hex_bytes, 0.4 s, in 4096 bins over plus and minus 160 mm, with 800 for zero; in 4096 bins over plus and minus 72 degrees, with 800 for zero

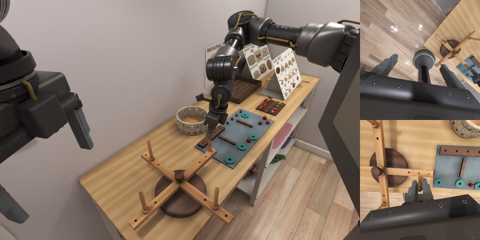R 97 525 640, -18 98 9, 46 0 89, 13. L -179 201 177, 0 100 0, 28 0 96, 110. Camera 1552, -3 58 82, 100 5 0

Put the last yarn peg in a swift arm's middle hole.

86079D8E2800800800FFF800800800800800800000
